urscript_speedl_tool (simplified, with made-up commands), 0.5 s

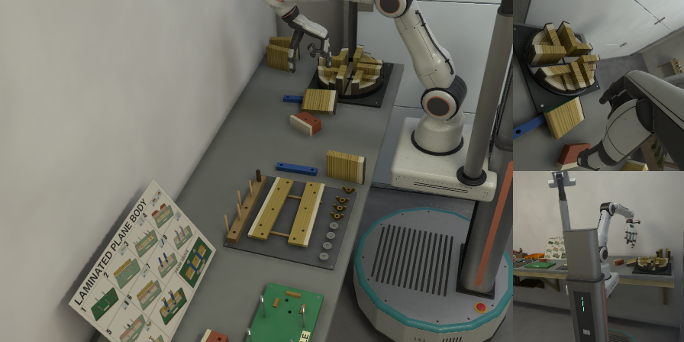R 92 1103 1738, -7 96 -26, 97 12 20, 76, tips 21 0 177, 21 133 178, 9 62 105, -14 57 94, -31 55 85. Base. Camera 2164, -6 68 73, 100 9 0

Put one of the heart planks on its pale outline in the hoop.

speedl(in_tool([0.004, 0.012, 0.029, 0.29, -0.07, 0.63]), a=5)
rq_move(111)
set_thumb([0.000, 0.000, 0.000])
set_index([0.000, 0.000, 0.000])
set_middle([0.000, 0.000, 0.000])
set_ring([0.000, 0.000, 0.000])
set_little([0.000, 0.000, 0.000])
set_base([0.000, 0.000, 0.000])
